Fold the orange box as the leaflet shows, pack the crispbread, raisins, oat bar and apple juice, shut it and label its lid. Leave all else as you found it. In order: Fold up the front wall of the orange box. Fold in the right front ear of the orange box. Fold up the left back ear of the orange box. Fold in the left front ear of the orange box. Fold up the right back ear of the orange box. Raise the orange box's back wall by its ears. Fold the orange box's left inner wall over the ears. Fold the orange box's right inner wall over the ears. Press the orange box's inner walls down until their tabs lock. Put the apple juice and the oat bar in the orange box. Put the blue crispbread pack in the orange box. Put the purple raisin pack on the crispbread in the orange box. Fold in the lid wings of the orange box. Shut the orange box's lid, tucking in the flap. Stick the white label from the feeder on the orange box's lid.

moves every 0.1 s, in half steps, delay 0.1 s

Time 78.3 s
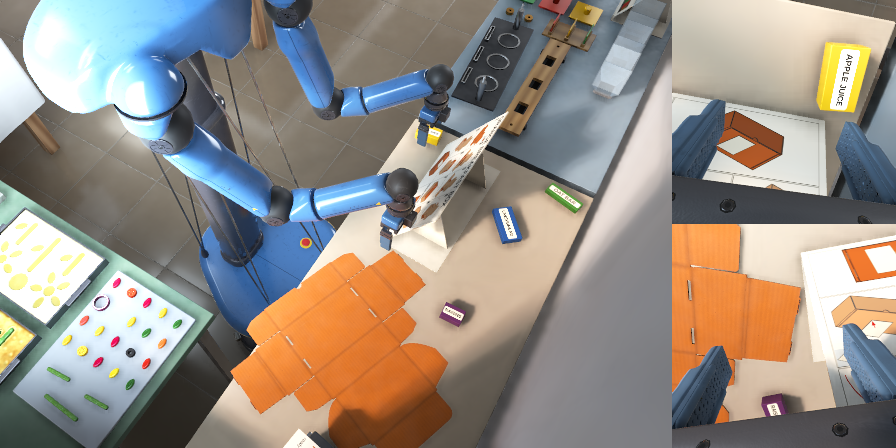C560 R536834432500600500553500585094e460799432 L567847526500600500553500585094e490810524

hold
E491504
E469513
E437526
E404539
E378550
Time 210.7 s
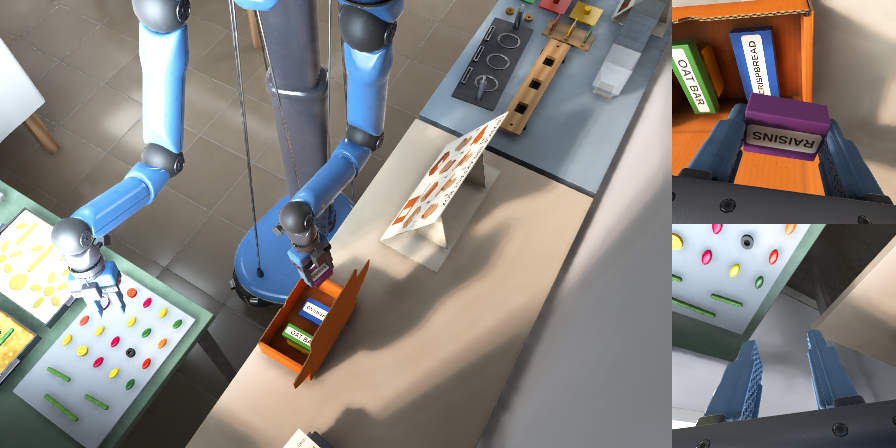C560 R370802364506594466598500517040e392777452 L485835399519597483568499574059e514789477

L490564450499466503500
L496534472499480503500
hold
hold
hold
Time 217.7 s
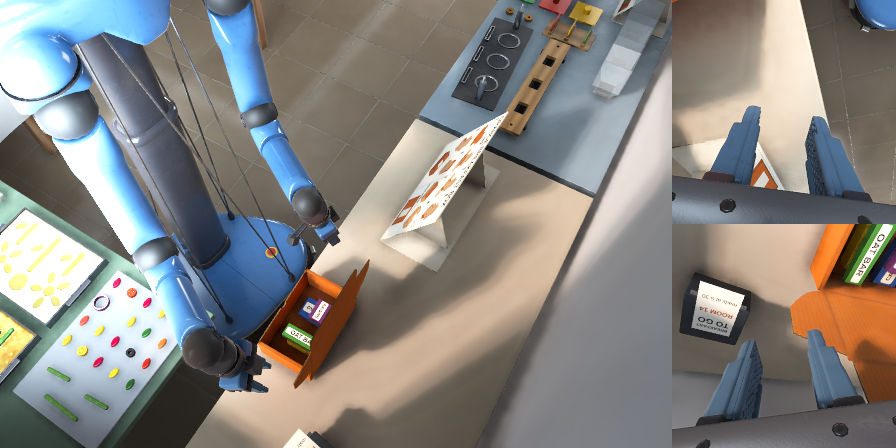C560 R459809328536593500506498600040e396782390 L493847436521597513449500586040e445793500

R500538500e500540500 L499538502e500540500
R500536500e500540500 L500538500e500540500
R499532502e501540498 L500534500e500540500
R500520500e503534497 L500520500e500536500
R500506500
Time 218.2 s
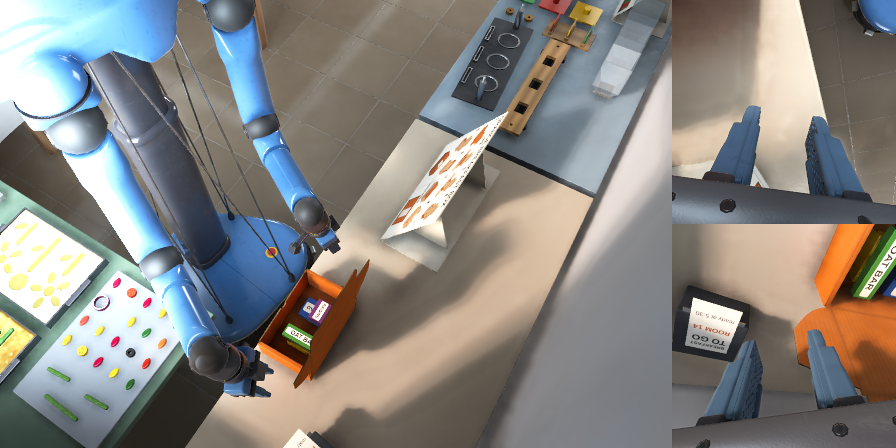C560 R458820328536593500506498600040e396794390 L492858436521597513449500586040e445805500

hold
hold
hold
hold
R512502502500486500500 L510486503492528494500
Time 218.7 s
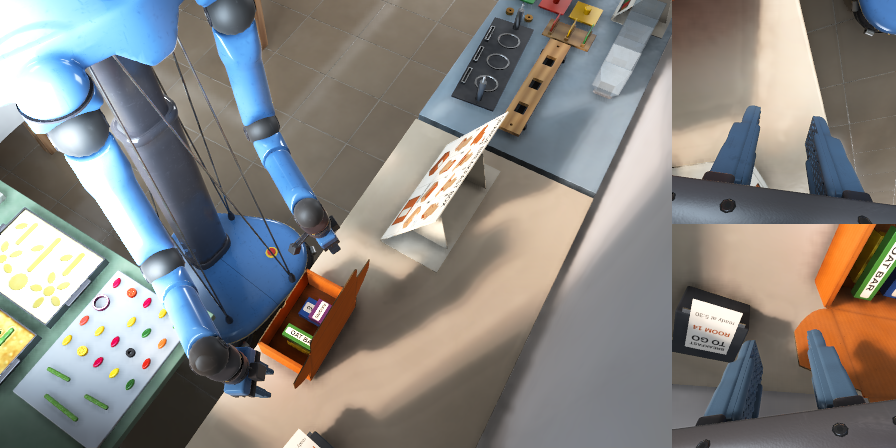C560 R458820328536593500506498600040e397795390 L492858436521597513449500586040e445807500

R523504503501470498500 L521470507486556489500
R526502503503464497500 L525462508484568484500
R524502502501462498500 L525458505481574482500
R523502501501458498500 L527452502480580481500
R523502501503456497500 L527448499480582481500
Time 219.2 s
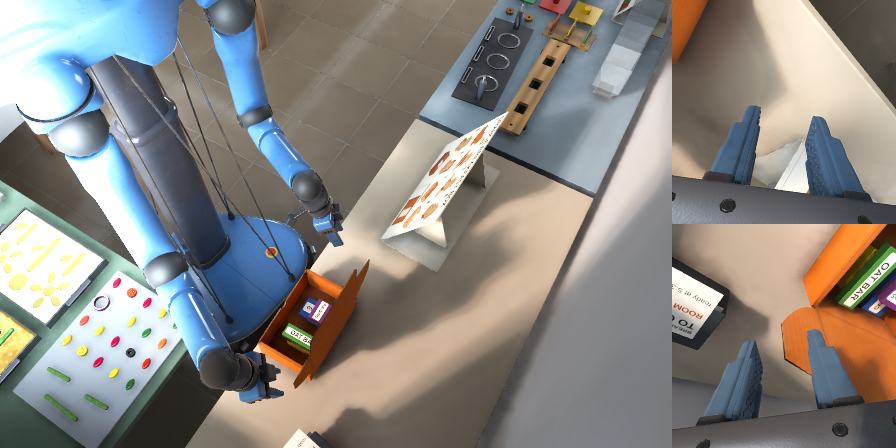C560 R464821329535593512476497597040e400792385 L498849437532593483504517598040e438808512

R518502500501464496500 L524454496483570483500
R513502500500472497500 L521464494487556487500
R510500500500476500500 L516468493489550488500
R512500502501474498500 L516466493487552487500
R513502503501468498500 L523458485484566484500
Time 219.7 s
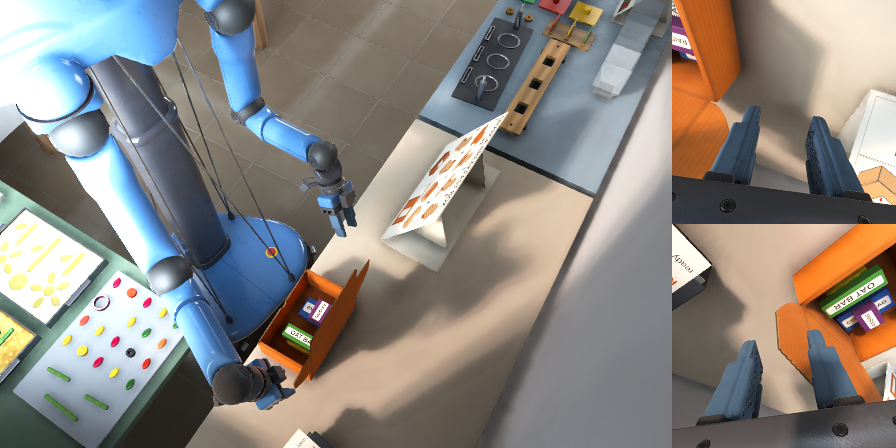C560 R469822329531592524447496585040e405786379 L504837436524584452561525575040e433808518

R515502504501462498500 L530450476481580482500
R515502504501460498500 L535454461480588481500
R515504504501460498500 L538464448478590479500
R512504505501462498500 L535480438478584482500
R509502505501466498500 L529498433480578483500
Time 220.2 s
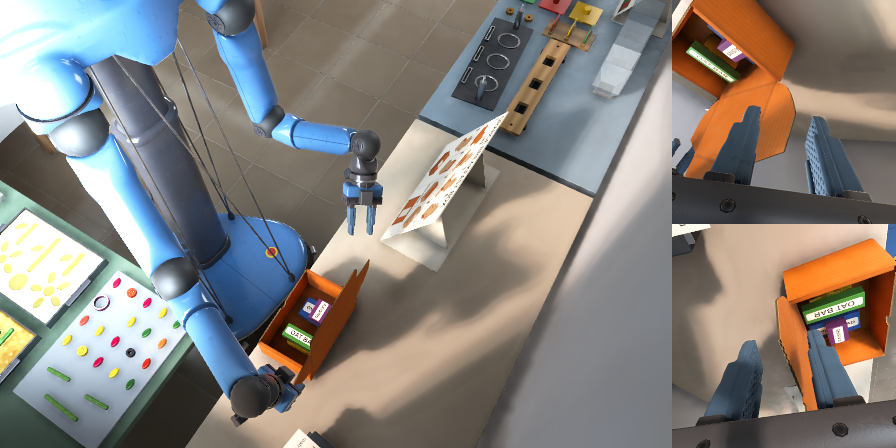C560 R473823330522591535420496560040e411778374 L513826426490571430598518504040e449807506

R505500504501480498500 L525514432481572482500
L519526436483564483500
L510522459490542490500
R498498499500500500500 L501510486497516495500
hold
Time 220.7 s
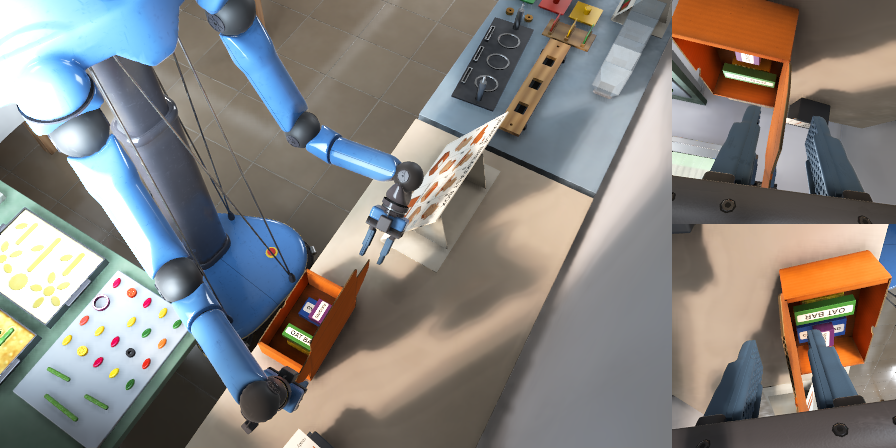C560 R474823330518591538413496550040e414774372 L519830410460564434587504451040e474798491

L497500503
hold
hold
hold
L502502501
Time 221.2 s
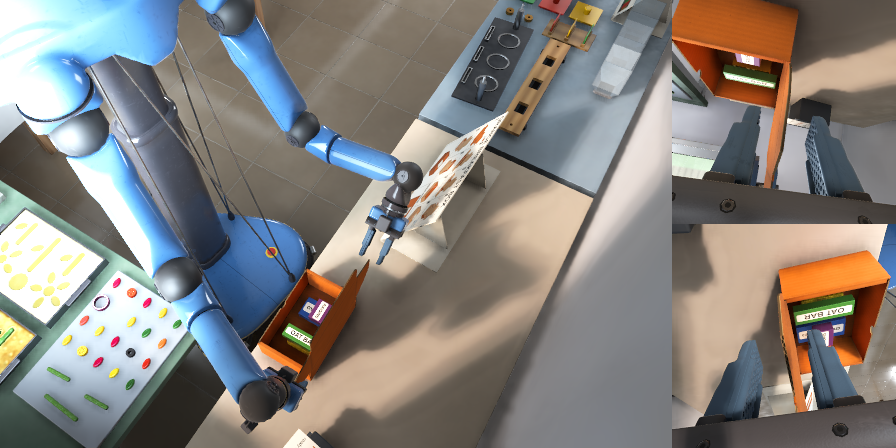C560 R473823330518591538413496550040e414773371 L518830411461564434587503451040e474798491

R499500502
hold
hold
hold
R510530513498498499494 L486520476502500501494
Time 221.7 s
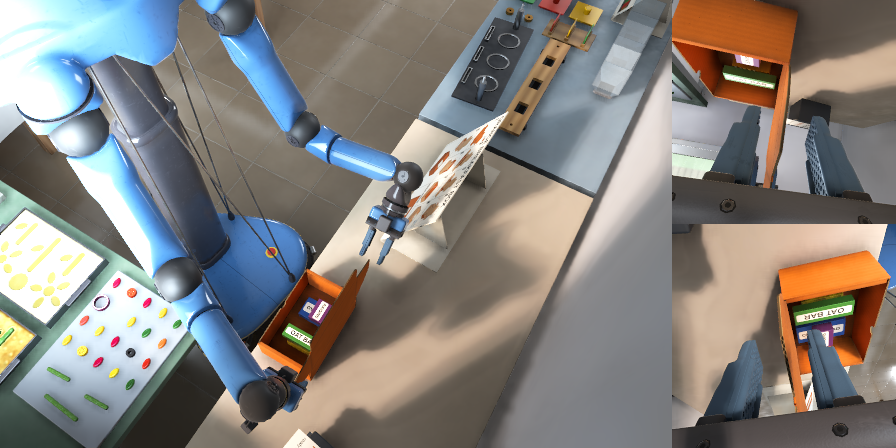C560 R473823330518591538413496550040e414773371 L519831411461564434587503451040e474798491

R517560527 L473540454
R514568530 L471544450
R511556522 L476538460
R505530512 L485522477
R501508506
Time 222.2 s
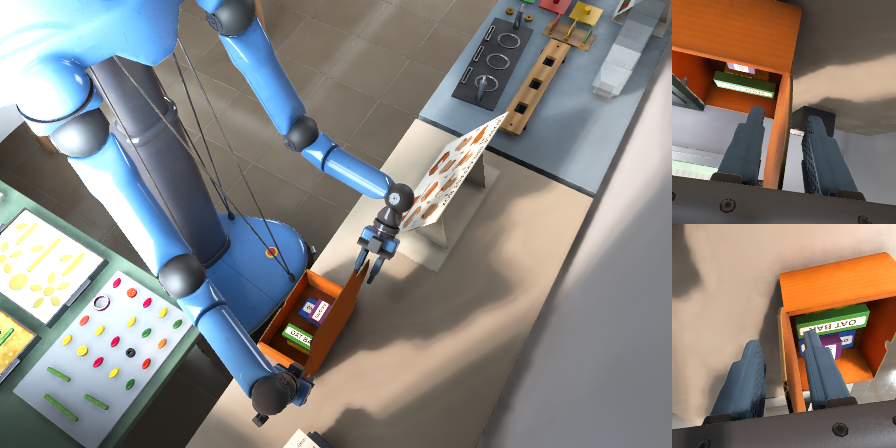C560 R477837336518591538413497549034e415776375 L513840400460564435587504451034e472797487

hold
R499498502500500500466 L500498503500500500466
hold
L500500500
hold
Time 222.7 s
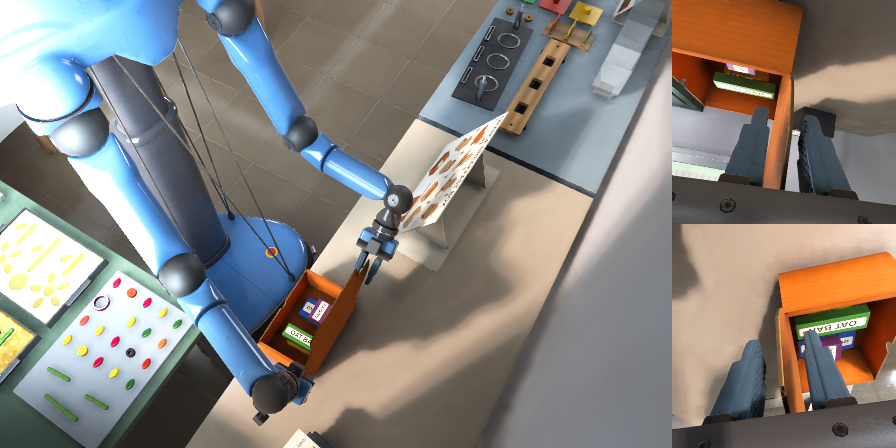C560 R477837337518591538413497549034e415777376 L512840400460564435587504451020e472797487

R500500500
hold
hold
hold
hold
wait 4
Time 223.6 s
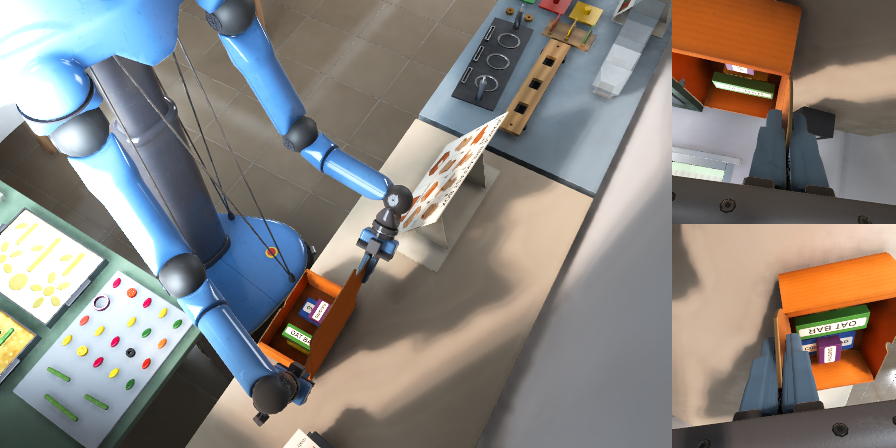C560 R477837337518591538413497549007e415777375 L513840400460564435587504451007e472797487

hold
R496500502500516500500 L493498502500486500500
R492498506500534500500 L489498504500468500500
R485498511498546499500 L486498504501454498500
R484498516497556500500 L482498503503444500500
R486498517499562502500 L479500503503440500500
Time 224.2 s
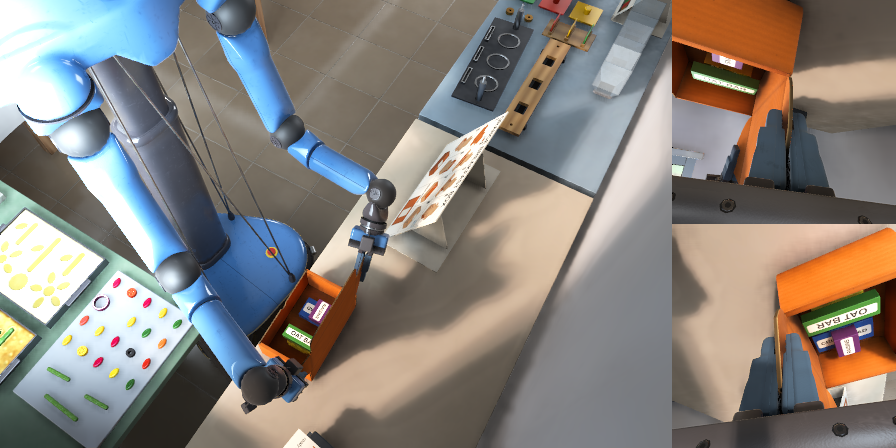C560 R475837338526591533425497566007e410784381 L511840401476565428596503471007e463802493

R489500520499562502500 L480500502503438500500
R491500521497562500500 L481500498503436500500
R493500521497562500500 L483500496503438500500
R496500520499558502500 L484500494503444500500
R499500520499552502500 L485500493503448500500
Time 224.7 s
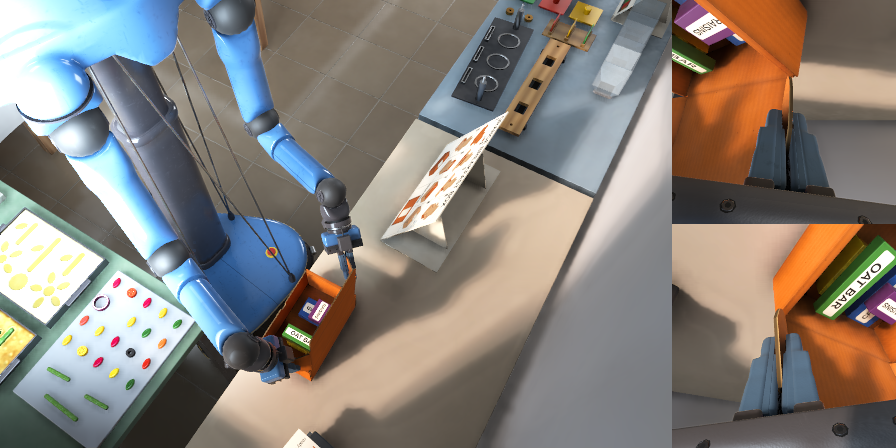C560 R472837343539592509481498598007e398798396 L505840401525566429594502535007e444808506

R502500517499548502500 L486500491503452500500
R503500518499548502500 L488500490503452500500
R505500519497552500500 L489502488503448500500
R505502519497556497500 L487502487501444498500
R501506521493552486500 L485506490493446489500
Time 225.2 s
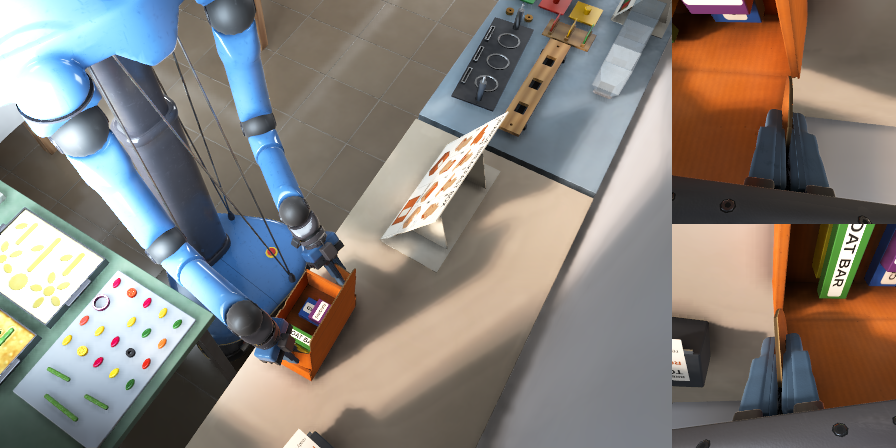C560 R472837348538592488531500595007e394803407 L502840398557566451565500576007e442807504

R494512523488546474500 L481510495485454477500
R484520523481528461500 L479516503477470465500
R476528519475512451500 L478522508473486457500
R476532516474504450500 L481526510473496454500
R479530513474502456540 L484524507476500457500
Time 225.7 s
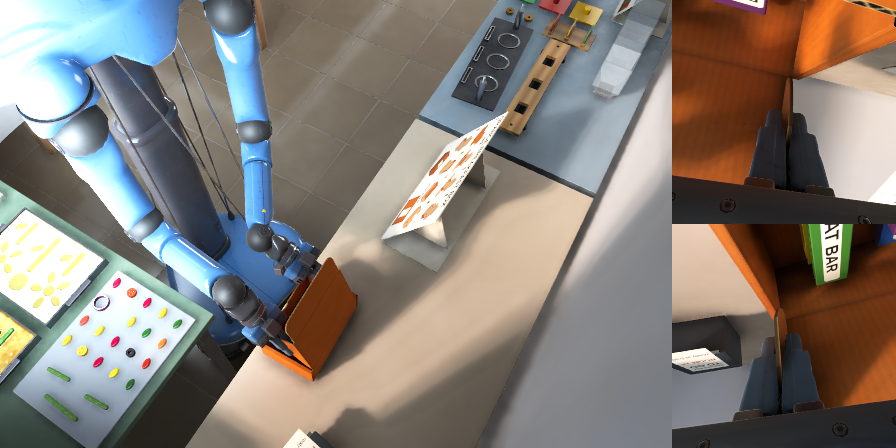C560 R469841353556575464557497582007e375808425 L497843399584539462540503592007e440807499

R486520507485500474540 L490514502485500474500
R496508502496500492540 L496504499495500493500
R500502500500500500540 L501500498
R500502500500500500540
R500502500500500500532
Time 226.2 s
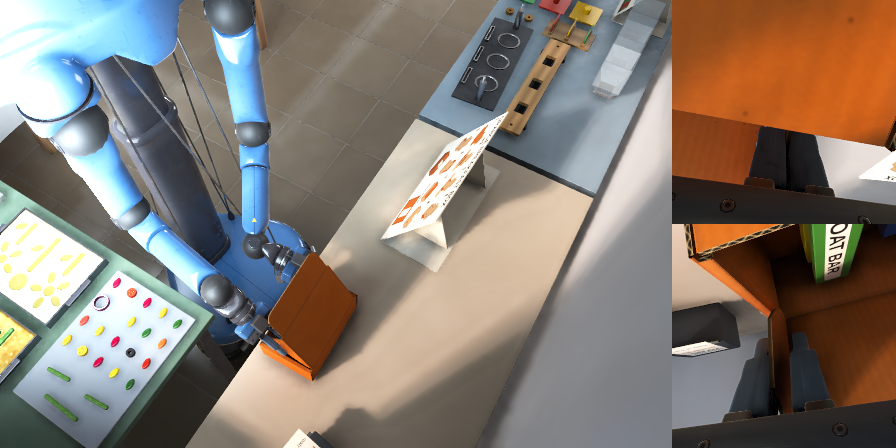C560 R467845355570556455557495582023e365808433 L495846400590516459541505591007e439807498

hold
hold
R496496502 L501500498500502500500
R468474517499498502500 L502500501504506498500
R440450531496494505500 L503500503505512497500
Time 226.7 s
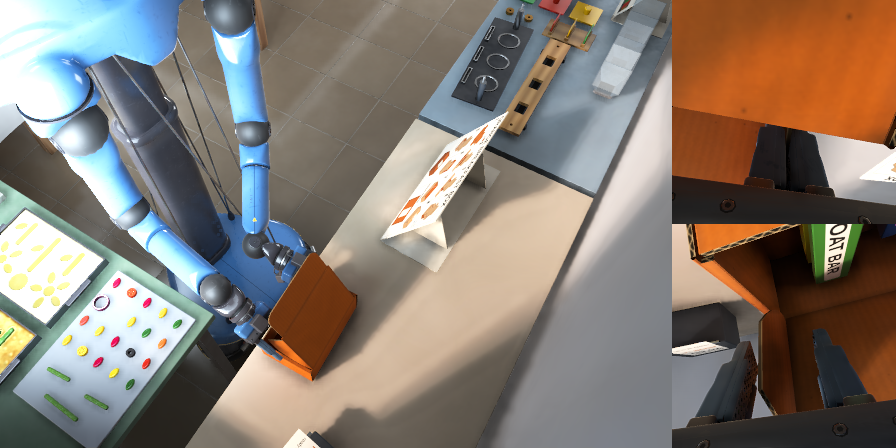C560 R465844356570556456557495582048e365808434 L495846400589517458542505591007e439807498

R439438517488480518500 L502500504507514495500
R452436492476462535500 L502500504507514495500
R466438469469448547500
R474438456464442553500 L501500498501502498500
R484438453464438553500
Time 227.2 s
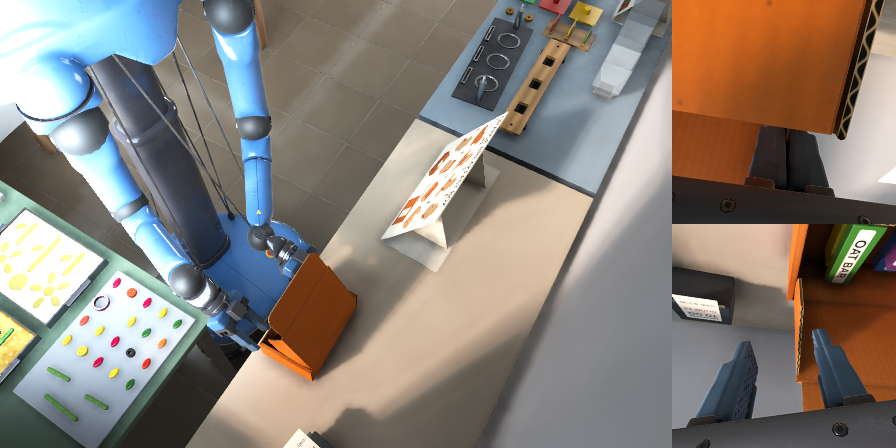C560 R451827355564568465526524594048e363807437 L495846401585517450551499586007e439808504

R499440457465438552500
R530440467466440547500
R559444479471440541500
R573450496476444535500
R576460518479452529500
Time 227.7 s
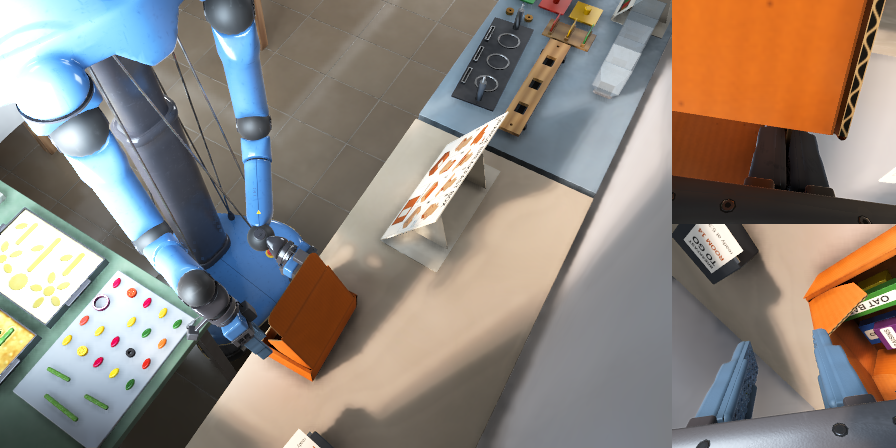C560 R459811347549583474457549576048e383806414 L495846401585517450551498586007e439808504

R566474549482462522500
R555488574486470514500
R550496590490474510500
R543502595492478509500
R520512579495484509500
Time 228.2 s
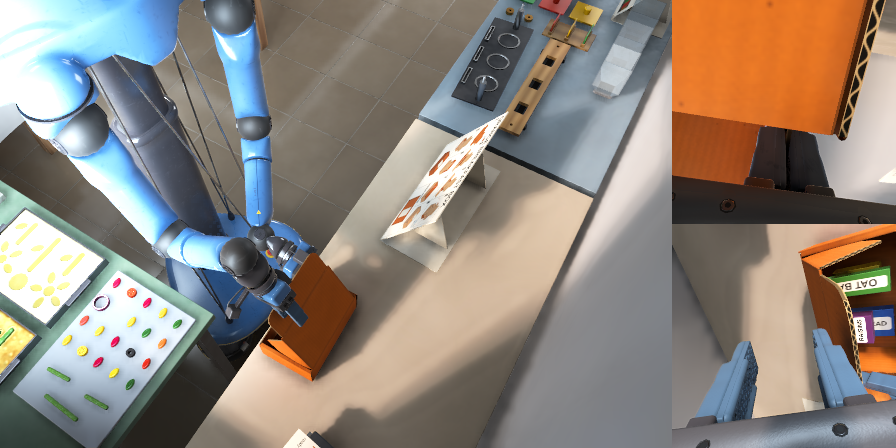C560 R474806362542587476429548552048e396803412 L495846401585517450551498586007e439808504

R496522559500490510500
R479540537506494515500
R474556522512498520500
R484568510516500524500
R502574501516500524500
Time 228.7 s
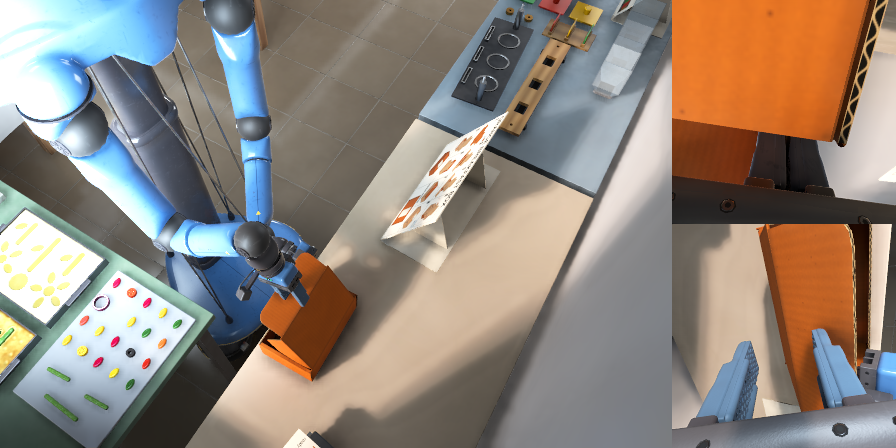C560 R473814377532593481419538545047e395804417 L495847401585515450551499586007e439808504

R516568493512500517500
R524560486507500511500
R526548485
R520536488501502498482
R509522495
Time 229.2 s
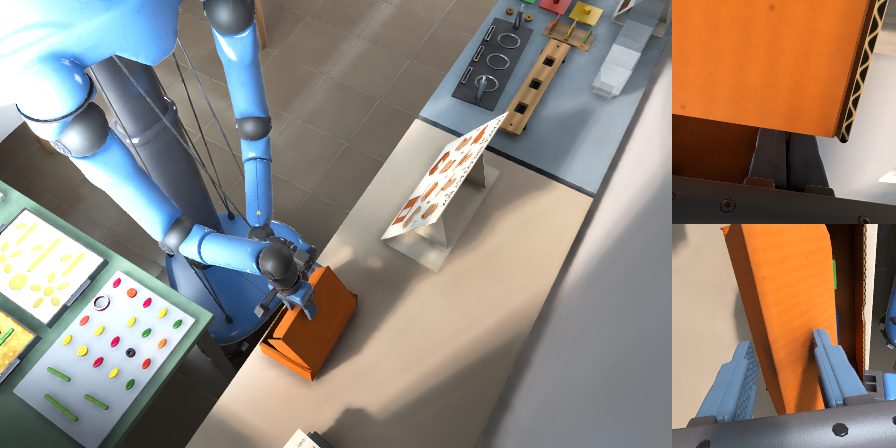C560 R477831375517598489414520548048e400802414 L495846401585516450551499586007e439808504

hold
hold
hold
hold
hold
R500504500500500500497 L500500500
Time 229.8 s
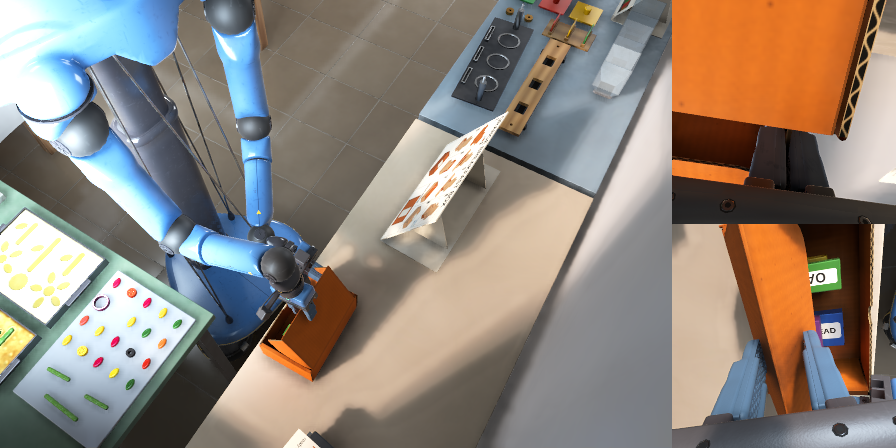C560 R478832375518598489415521548033e399802414 L495846400585517450551499586007e439808504

hold
R500504500502500501500
hold
L500500500500500500519
hold
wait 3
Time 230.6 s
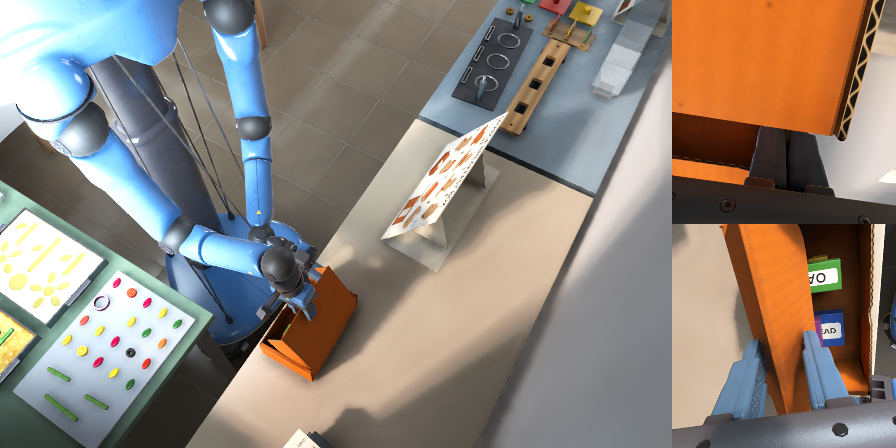C560 R478832375519598489415522548033e399802414 L495846400585516450551499586011e439808504

hold
L495498503
L460492524502500504500
L426488545505500512534
L424490554517496532500
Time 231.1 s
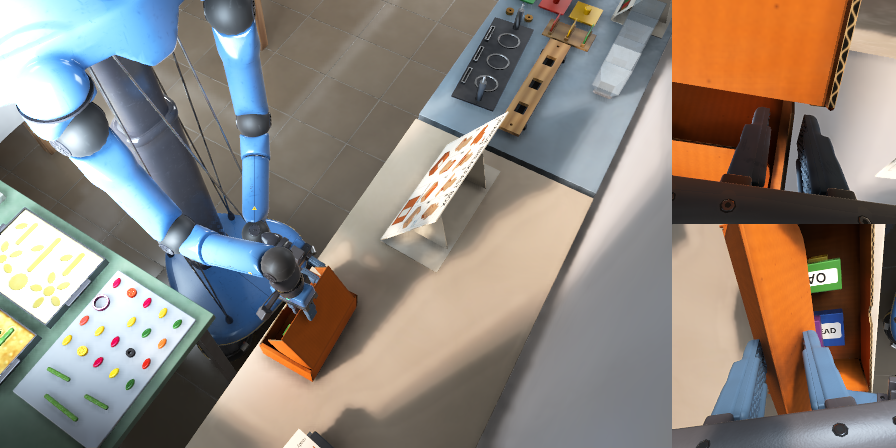C560 R478832375519598489415522548032e399802414 L489845404585519450551499586032e438808507

L437494554526494550500
R497506500501500498500 L475500562526496550500
R496508502498500496500 L519504575522500539500
R488520505493500486500 L543504583519500531500
R480532512486500473500 L551502586515500528500
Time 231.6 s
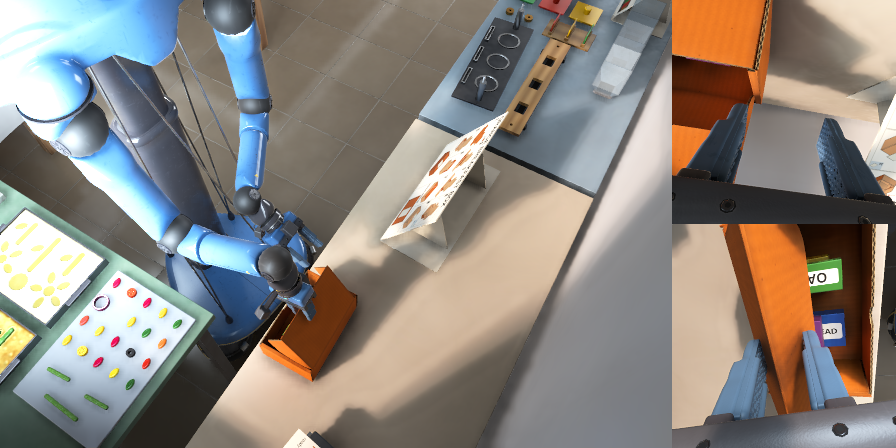C560 R477833375522597487416525547032e398803415 L482845422570559460549500587060e438807524

R473546514479500462500 L550502588515500528500
R473554514476500457500 L548502584515500526500
R478554511480500465500 L534500554510500516500
R486550507486500476511 L513502519
R486538507498500496500
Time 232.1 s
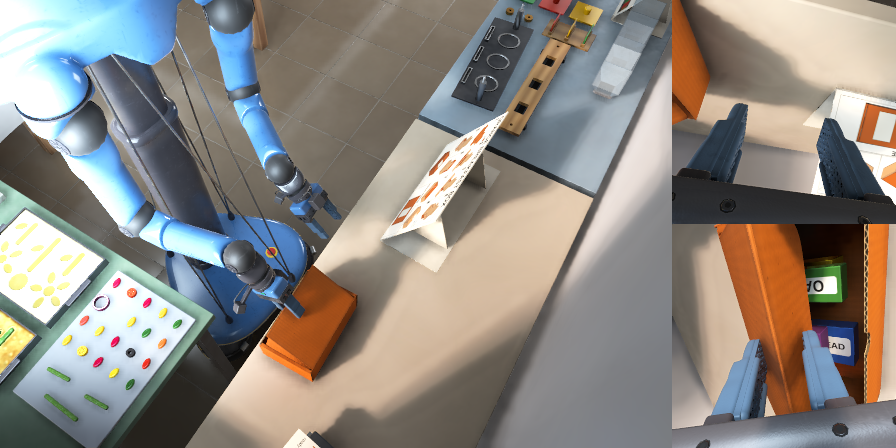C560 R471842379550582471429558540032e370808429 L493845442556576468549501587060e429805534

R484522507509500515523
R486510507514500524500 L503500497
R486504507515500526513
R486502507515500526500
R488498505515500526504
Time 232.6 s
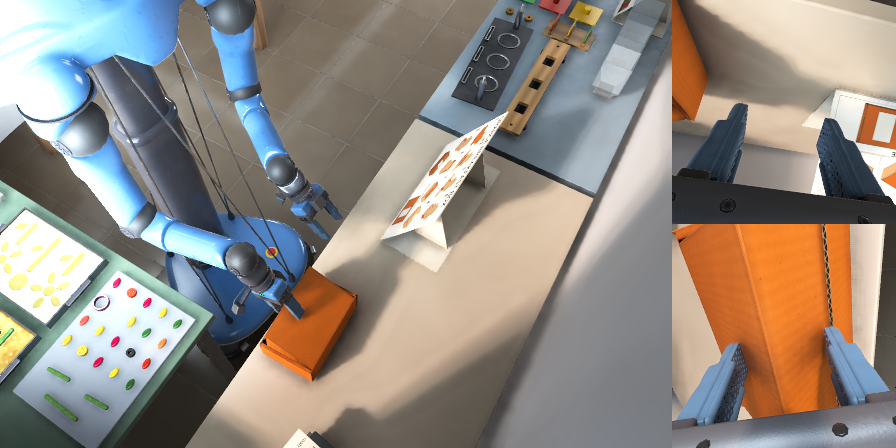C560 R467848381542588477423548543066e371808428 L494845441556577468549500587060e429805534

R489500504510500519500
R493502502
R492512504502500504500
R486524507502500504500
R485530506503500505500
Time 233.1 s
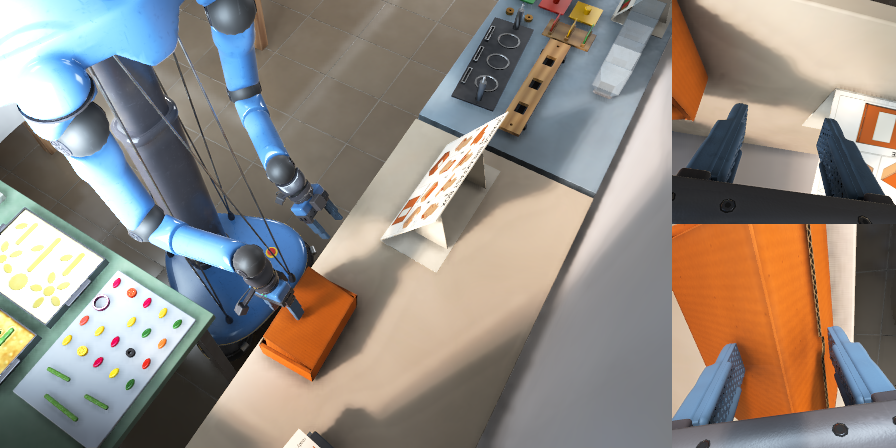C560 R465848382530594483418534545071e376808426 L494845441556577468549500587060e429805534

R488532505504500508500
R493528502504502508500
R496526502505502509500
R497522500
R497518500
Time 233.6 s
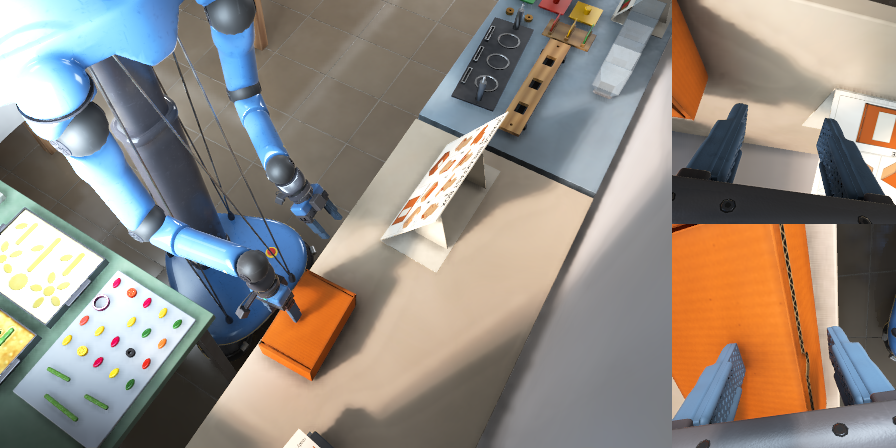C560 R462855383524596487416527547070e377808425 L493845442556577468549500587060e429805534

R498512499
R498510499
hold
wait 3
L501500498
L504502498
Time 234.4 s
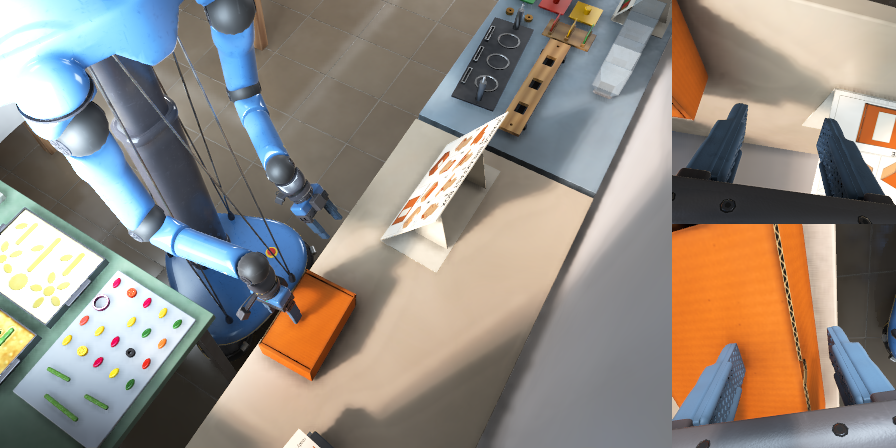C560 R462858383523596487416527547070e377808426 L493845442556577468549500587060e429805534

hold
hold
hold
R499460494506506499500
R499420489514514493460
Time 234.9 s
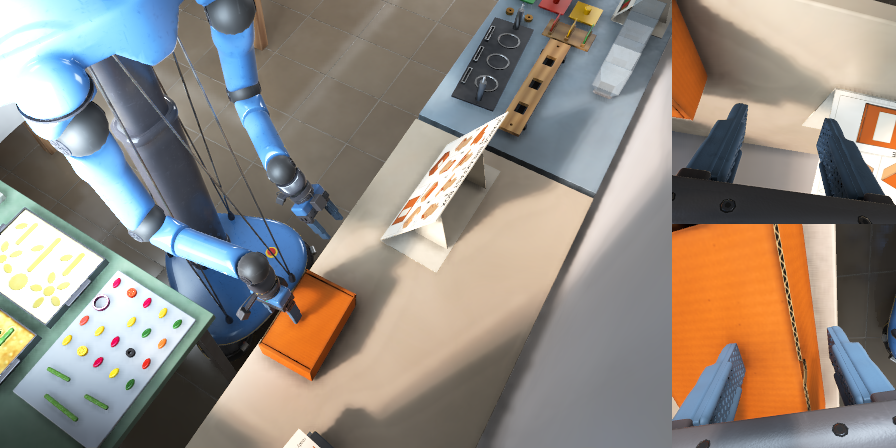C560 R462857383523596487416526548070e377808425 L494845441556577468549500587060e429805533

R502420473528532482460
R503444459543552470460
R505462447549560465467
R504474441549560465500
R503488437549560465500
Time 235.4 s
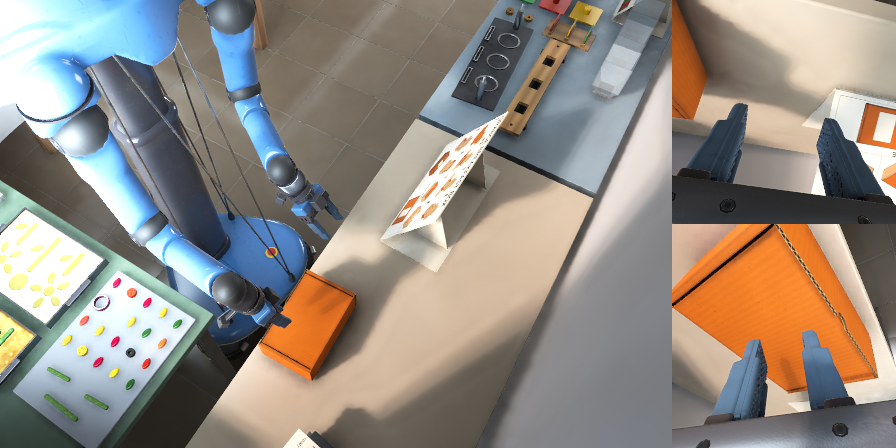C560 R463841373544589506450519584028e379807422 L494845441556577468549500587060e429805533

R504498433549560465500
R503502430549560465500
R502502429551560464500
R500502428551562464500
R500502425549562465500
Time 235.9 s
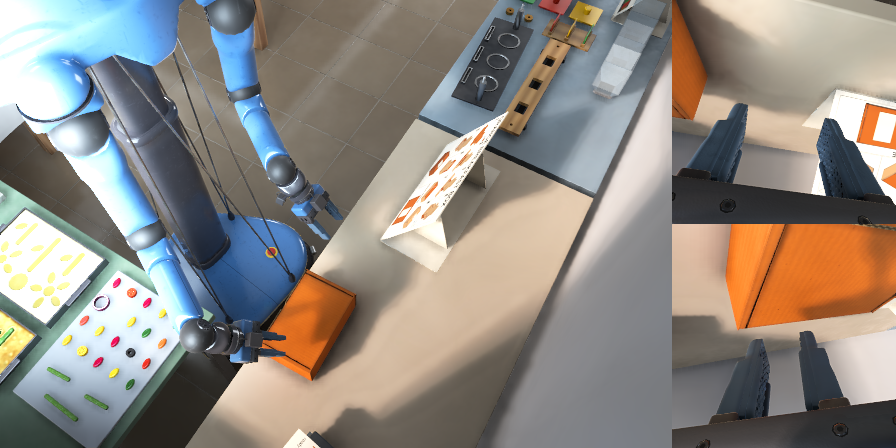C560 R464840354577564509506479598028e378807417 L494845441556577468549500587060e429805533

R498502423549560465500
R497502422549560465500
R497504422549560465500
R496508424548560467500
R493514430547558469500
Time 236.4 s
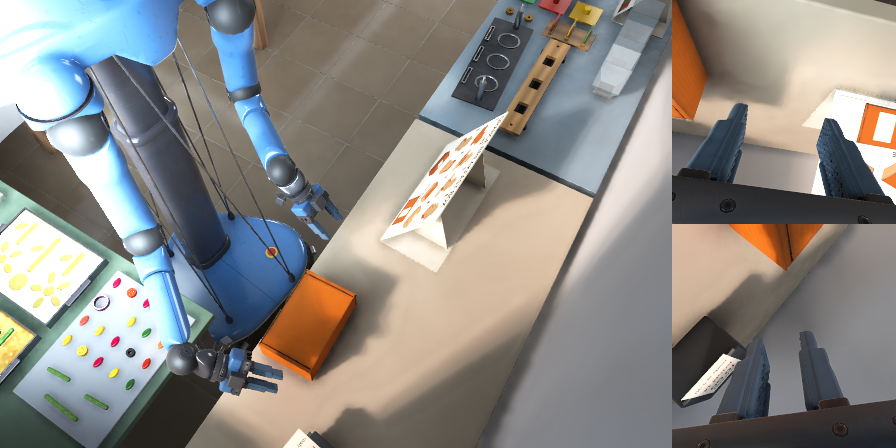C560 R463841332592536483539430560028e377807414 L494845441556577468549500587060e429805533

R494520435547556469500
R494526441545556470500
R495534447543554470500
R494540451541550472500
R493540458537546474500
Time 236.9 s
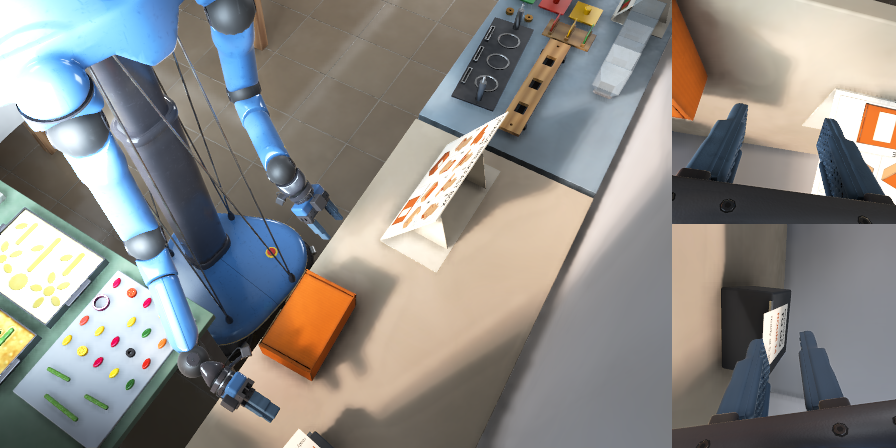C560 R461847316584525452533406507028e379806412 L494845441556577468549500587060e429805533

R498524477523530485500
R499508494
hold
hold
R502500501
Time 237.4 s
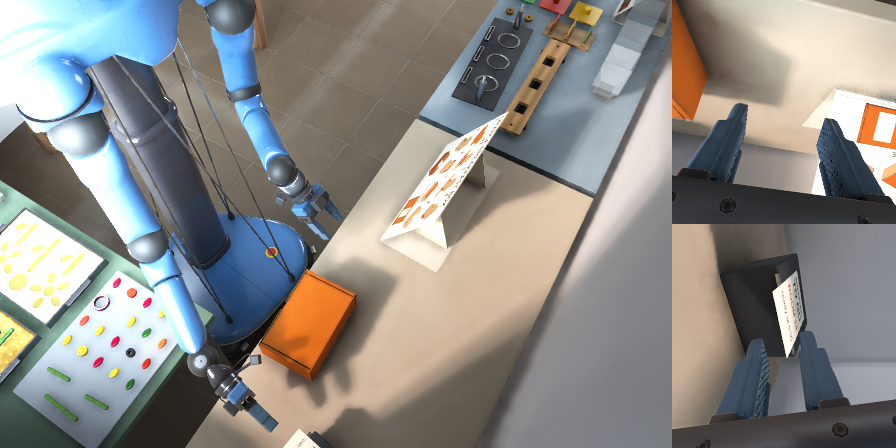C560 R460853310574526438520403484028e381806410 L494845441556577468549500587060e429805533

hold
L497498500
hold
hold
hold
R525508479501500498500
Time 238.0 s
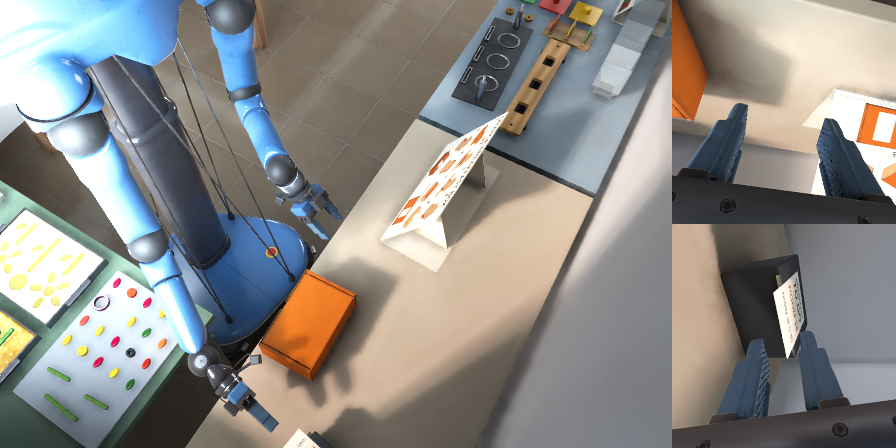C560 R460853310574526438520403484028e381806410 L494845441556577468549500587060e429805533

R550516458
R554516454
R544516466
R522508482
hold
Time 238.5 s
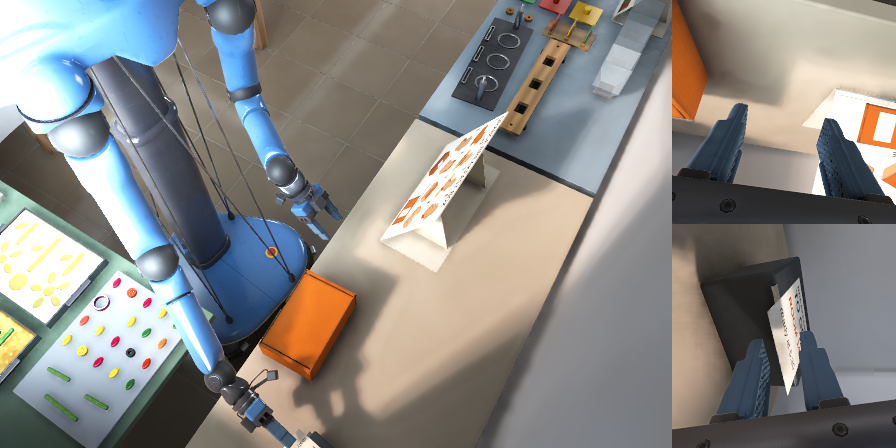C560 R471857301575526438519403483028e391800396 L494845441556577468549500587060e429805533

R499500502
R499498502500500500472
hold
hold
hold
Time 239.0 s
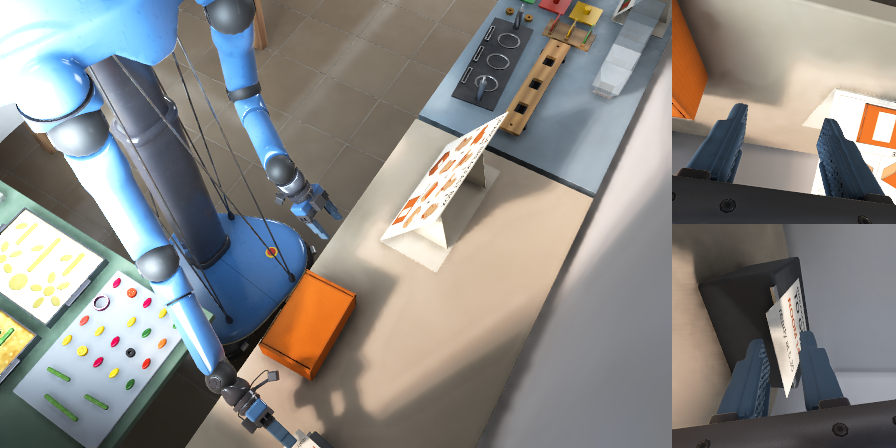C560 R471857301575526438519403483025e392799394 L493845441556577468549500587060e429805533

R500500500
hold
hold
hold
R495484506 L501502462504528501460
